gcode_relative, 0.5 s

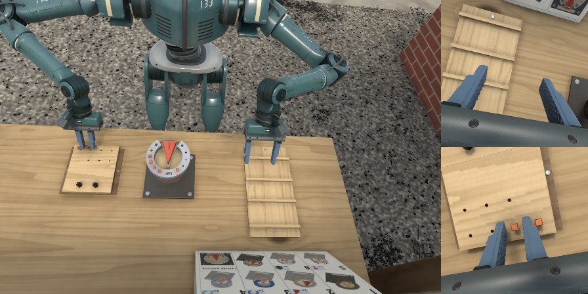R 395 -317 53, 40 -1 -92, 0 -100 1, 22. L 504 236 189, 52 0 -86, 1 -100 1, 70. Base. Camera 896 26 913, -51 11 -85, 3 99 11

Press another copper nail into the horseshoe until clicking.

T1 G91 G1 X0.0 Y0.3 Z-2.3 A-0.2 B-0.4 C0.0 S0.0
